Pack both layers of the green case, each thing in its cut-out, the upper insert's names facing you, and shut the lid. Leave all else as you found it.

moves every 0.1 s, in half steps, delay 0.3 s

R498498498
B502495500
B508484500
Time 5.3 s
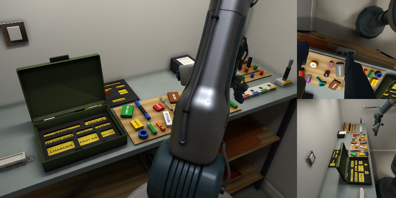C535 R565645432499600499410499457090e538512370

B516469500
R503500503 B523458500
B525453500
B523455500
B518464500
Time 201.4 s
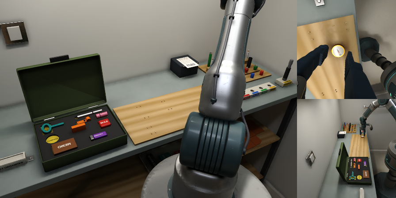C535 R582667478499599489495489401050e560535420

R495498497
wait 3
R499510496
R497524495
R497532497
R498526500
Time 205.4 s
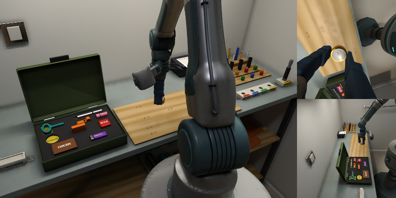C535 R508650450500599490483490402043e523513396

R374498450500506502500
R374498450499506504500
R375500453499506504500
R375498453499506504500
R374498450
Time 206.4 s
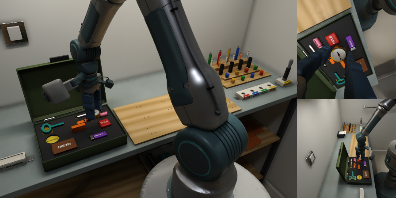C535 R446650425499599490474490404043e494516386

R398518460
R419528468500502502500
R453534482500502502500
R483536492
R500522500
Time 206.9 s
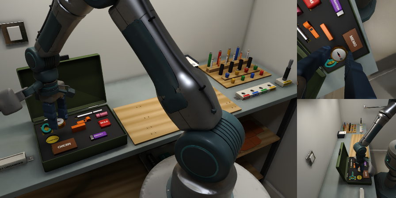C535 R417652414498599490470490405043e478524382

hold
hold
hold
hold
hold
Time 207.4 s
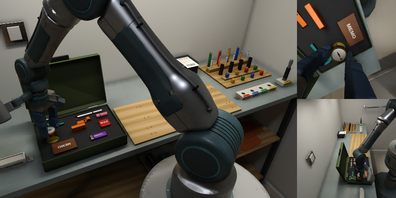C535 R411659412498599490469489405043e473529383

R504498501
hold
hold
R504496499
hold
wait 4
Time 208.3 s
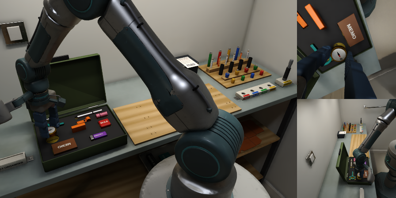C535 R411659412497599490469489405043e473529383

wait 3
R502512500
R502528500498500502500
R502534500
R504526501
R504516499
R504512499
R502508498
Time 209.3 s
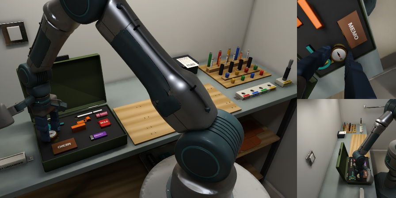C535 R411664412497599488470488406043e471531385

R502504500500500500504
hold
hold
hold
hold
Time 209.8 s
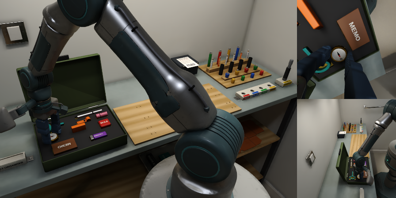C535 R411667412497599489469488406043e470533386

hold
R504484501
R503468503500498500495
R507448508500496500500
R508438512502492498500
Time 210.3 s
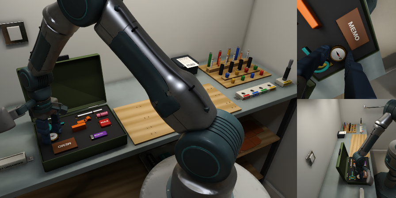C535 R411667412497599489469489405047e469533386

R511426523503486495500
R516420532504480493500
R519410543504476491500
R522402552506472489500
R524394558507468487500
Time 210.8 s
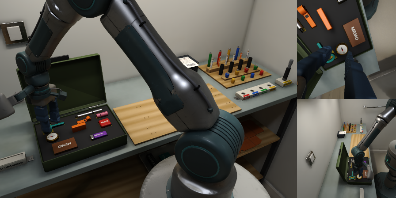C535 R413653416500600490476491403041e474528384

R525390565509464488500
R526388569509464488500
R524390571511464488500
R521402572511466488500
R517416571511468488500
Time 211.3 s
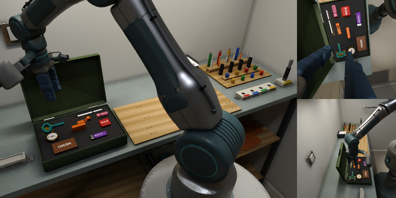C535 R418628430510599497503497400041e481522383

R513434572508470490500
R510450570508474491500
R507472565506478493500
R504488556506480493500
R503510546505484495500
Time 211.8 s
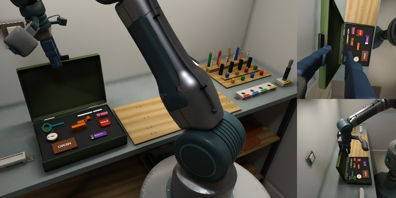C535 R421607448518598509531503405041e484521385

R503524535505488497500
R503542523503494497500
R503552515500496498500
R503552507
R504540501
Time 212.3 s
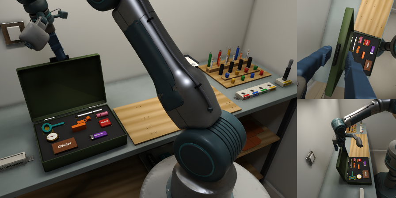C535 R421608461520597515544505410041e481526391

R504520499502500500500
hold
hold
hold
R506494491502500502490
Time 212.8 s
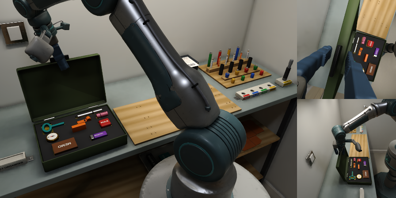C535 R422618462521597515545504411041e479530393

R512492482
R519488469503500503500
R523490460505500503500
R527492449507500504500
R531496439507500504500
R537502430507500504500
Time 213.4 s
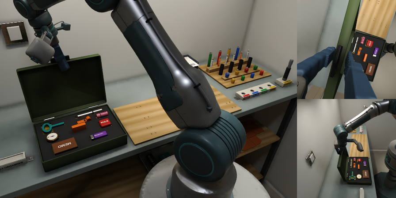C535 R423618459520597517545506411032e481526391

R539506424507500504505
R541512423509500504500
R540520421509500506500
R541528421509500506500
R539534422509500506500
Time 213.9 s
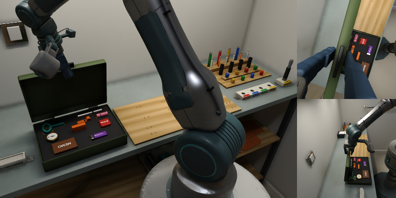C535 R431618444517596524545514412032e490515378

R536542428511500506500
R533548431513500507540
R533556433513500507540
R532562437511500506538
R531570443
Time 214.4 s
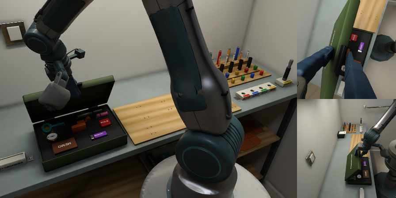C535 R440626425512593533544525414037e499507366

R527572451
R521572459
R517572467
R514568472
R513562478
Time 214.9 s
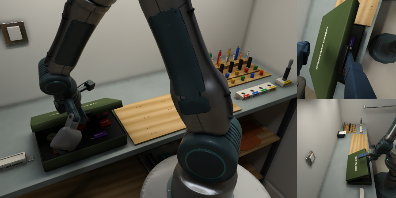C535 R447642411508591541543534416088e496508362

R510552484
R509546488
R506538489
R506528489
R512508480
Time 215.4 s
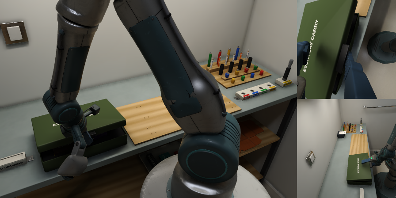C535 R450659404509591541543534416088e484514364

R519486469
R518454473496500499500
R509430488491500496500
R501428513483502492500
R493442531478500487500
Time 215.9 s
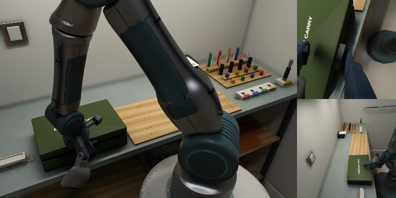C535 R453664400509591541543533416088e480516363

R485470552476500487500
R481494561478500489500
R487522550485500493500
R494538529493500494500
R500538508
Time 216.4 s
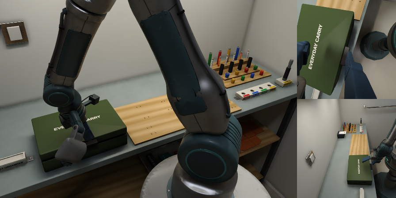C535 R452650404515595527544518412088e491510365

R502526502
R502518500
R502518500
hold
R502512500
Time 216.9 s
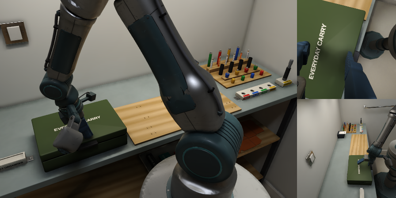C535 R449657411519596520545510411088e484516373

hold
hold
R502484500
R502456500
R504422501
R507404497
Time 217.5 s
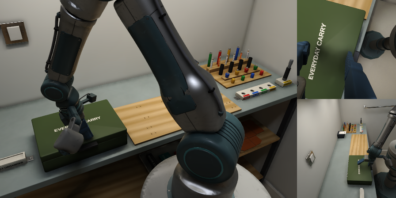C535 R449658411519596520545510411088e483517374

R505406497
R502420498
R502442500
R502458500
R504478499
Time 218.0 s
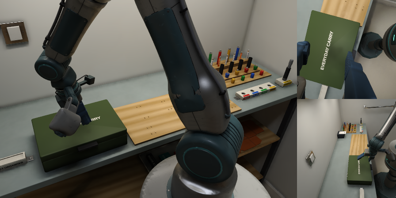C535 R449639411519596520545510411088e495509368

hold
hold
hold
hold
hold
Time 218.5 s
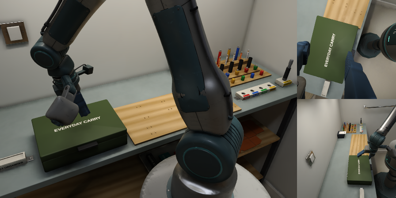C535 R449632411519596520545510411088e500507365

hold
hold
hold
hold
hold
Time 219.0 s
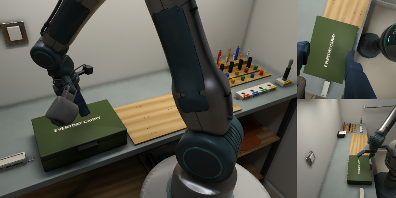C535 R449633411519596520545510411088e500507365

hold
hold
hold
hold
hold
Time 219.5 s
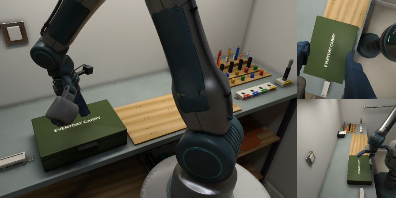C535 R449633411519596520545510411088e500507365

done
